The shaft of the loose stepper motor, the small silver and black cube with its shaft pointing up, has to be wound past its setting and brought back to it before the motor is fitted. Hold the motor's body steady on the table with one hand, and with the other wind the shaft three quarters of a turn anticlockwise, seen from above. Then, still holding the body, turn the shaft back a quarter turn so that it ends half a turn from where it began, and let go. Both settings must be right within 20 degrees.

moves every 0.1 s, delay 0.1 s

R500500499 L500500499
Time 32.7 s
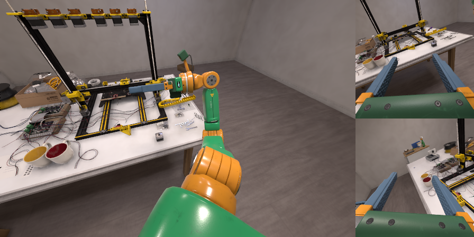C543 R465546333401508489494543590080e530585314 L440590237496513599599517502080e489600166

R500501498 L500502499
R500506498e500506500 L500506499e500506500
R500512499e500512500 L500512499e500513500
R500517499e500517501 L500517499e500519500
R500521499e500521500 L500522499e501521500
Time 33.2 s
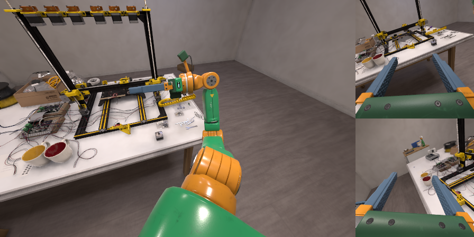C543 R465546333401508489494543590080e530584313 L440590237496513599599517502080e489599166

R500526499e500525498 L500527499e502522501
R500526499e500525498 L500527499e502522501
R500523498e500523499 L500523499e501521500
R500520498e500521500 L500521498e500521500
R500520499e500521500 L500521498e500521500
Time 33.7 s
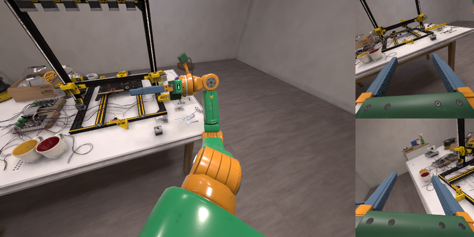C543 R465547333401508489494543590080e530585313 L440592237496513599599517502080e489599166

R500521499e500521500 L500522499e500521500
R500520499e500521500 L500520499e500521499
R500520499e500521500 L500520499e500521499
R500521499e500521500 L500521499e500521500
R500521499e500521500 L500522499e500521500
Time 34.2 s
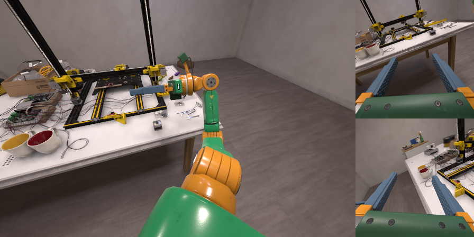C543 R465547333401508489494543590080e530585313 L440592237496513599599517502080e489599166

R500520499e500521500 L500521499e500521500
R500519498e500520501 L500520499e500521500
R500520498e500520500 L500520499e500521500
R500520499e500521500 L500520499e500521500
R500520499e500521500 L500521499e500521499
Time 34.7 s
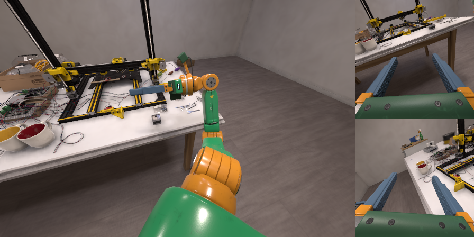C543 R465547333401508489494543590080e530585313 L440592237496513599599517502080e489599166

R500519499e500520501 L500519499e499521499
R500515499e501517503 L500515499e498521498
R500510499e501511503 L500510499e498515499
Le499507499
hold
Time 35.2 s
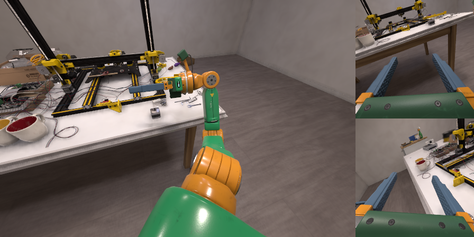C543 R465546333401509489494543590080e530584314 L440590237496513599599517502080e489600166

hold
Le501497496
Le498489481
Le495479466
Le491473461
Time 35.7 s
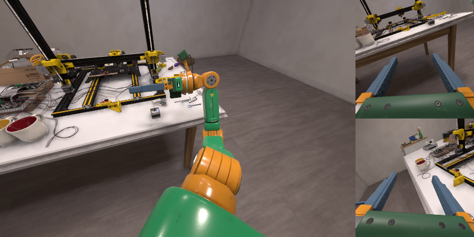C543 R465546333401508489494543590080e530585314 L440590237496514599599517502080e488598162

Le488470464
Le486469469
Le484469474
Le482470478
L500501499e482471482
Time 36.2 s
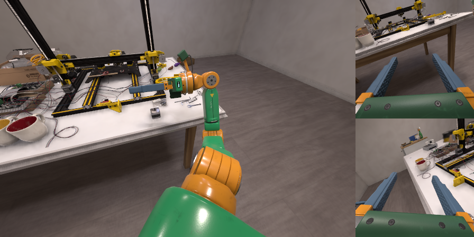C543 R465546333401508489494543590080e530585314 L440590237496514599599517501080e481582145

Le483474487
Le483477491
Le484479493
R501504502499502495500 L494506502500499499500
R502509505497506489500 L487513506
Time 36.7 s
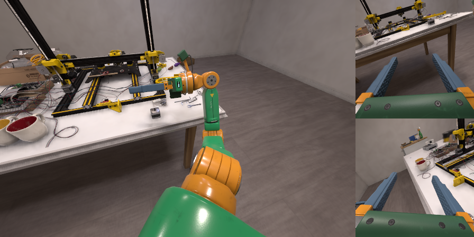C543 R465546333401509490494543590080e530585314 L440590237496513599599517501080e471569138

R503512507496508485500 L482517513499500498500
R503513507496508484500 L479520520498500497500
R504513508496509484500 L478521525497499498500
R504514508496510483500 L482518531497499498500e470521522
R505515508496511483500 L486513536497499498500e471522527
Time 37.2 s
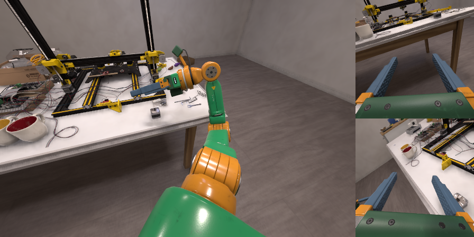C543 R467552337407535503521548585080e535578316 L430600247496516599599513502080e457575143

R505513508497510484500 L490509536498499498500e472516527
R504510506497508488500 L496504529498499498500e476506521
R503507503498507491500 L500500522
R503507502499506493500 L502499519499500499500
R503506503499505493500 L502499519
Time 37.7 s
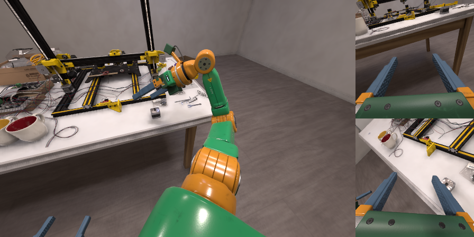C543 R468558341419557514545544578080e538569319 L426603263495519598599510503080e444582155

R503506504498505492500 L503498520499501499500
R504508504498507490500 L505496523499500498500e464471528
R504509504498509489500 L505496526e467472534
R504509505499510489500 L506496527498500499500e475478536
R505512506498511487500 L510493532497500499500e480482541
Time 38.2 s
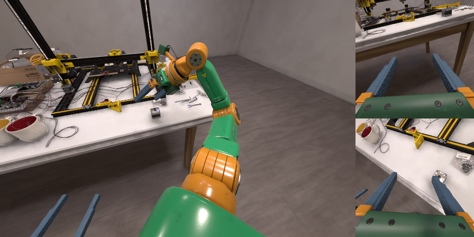C543 R470562343432570522562538569080e539563320 L427601276495520598600508504080e428572168

R507514508498514483500 L516488539497499498500e482479549
R508516509498517481500 L521485544497499498500
R508515508499517481500 L524483545497499497500
R507513507500516483500 L526481544497499497500
R506511506501515485500 L526481541497500497500
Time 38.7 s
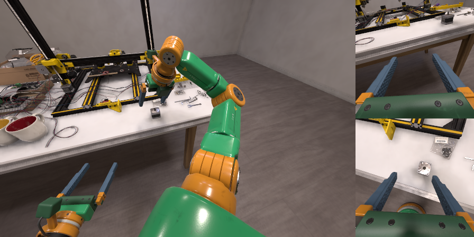C543 R473570348466587535587515547080e536549322 L436594298493525597600504506080e421561194

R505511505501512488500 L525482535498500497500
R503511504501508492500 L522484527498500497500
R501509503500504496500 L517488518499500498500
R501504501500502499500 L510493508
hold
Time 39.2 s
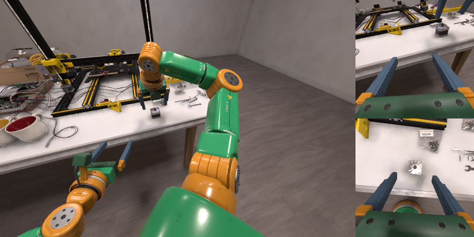C543 R474576351487591539595500532080e530539322 L445587313493530595600501507080e426550214

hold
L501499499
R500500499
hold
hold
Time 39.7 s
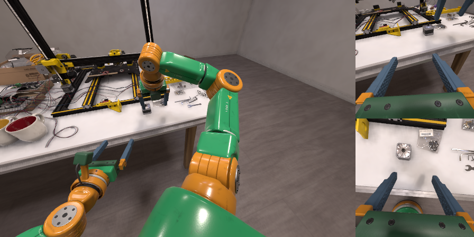C543 R474576351487591540595500532080e530539322 L446586313494529595600500507080e426550215

hold
R499499499500500500484
R490497505501500500500
R479497512502500500500
R470503520503500500500
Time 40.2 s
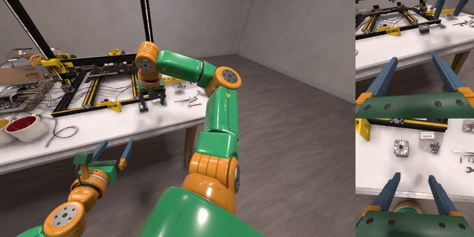C543 R471575353487591540595500532064e529537322 L446586313494529595600500507080e426551215

R466510526503499501500
R471520527503499502500
R480526524 L501499499
R489527519502500501500
R494525514502500501500
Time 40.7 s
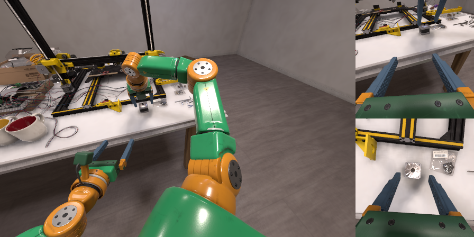C543 R457585365486590542595499532064e515532322 L446586313494529595600500507080e426550215

R497519509e495511504
R499512506
R500506502
hold
hold
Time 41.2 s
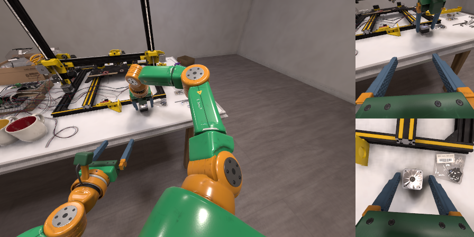C543 R455592369486589543595500532064e512536323 L446587313494529595600500507080e426550215

R500499499500500500460
R500500499500500500460
R500500499500500500460
R501500499500500500460
R501500499500500500490
R501500499500500500490
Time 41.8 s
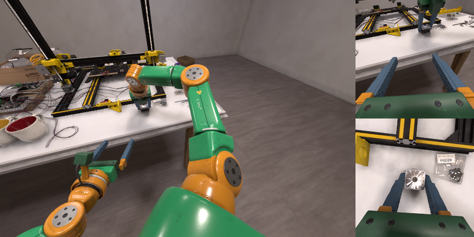C543 R455592369485589543595500532042e511536323 L446587313494529595600500507080e426551215

R501500499500500500490
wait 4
R500491496
R498482491500502500500
R492478479500505500500
R488481466500508500500
R484488456500510500500
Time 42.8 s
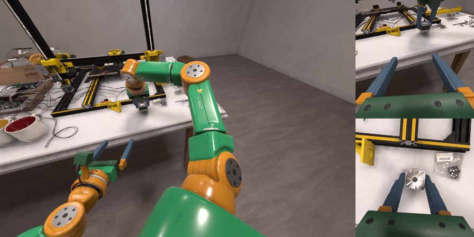C543 R454587365487589543596500529042e510533322 L446587313494529595600500507080e426550214

R482494450500512501500
R483500452500511501500e475491489
R486505459499510500500e476496490
R491515472499507500500
R495521484
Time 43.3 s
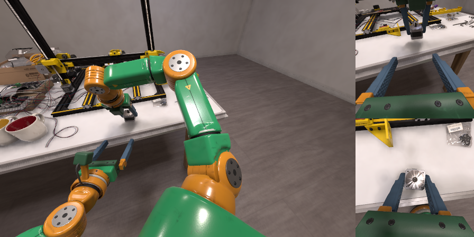C543 R446585343496589546599499510042e500526317 L446586313494529595600500507080e426550215

R498520491499501501500
R500513495
R501505497
R501503497
hold
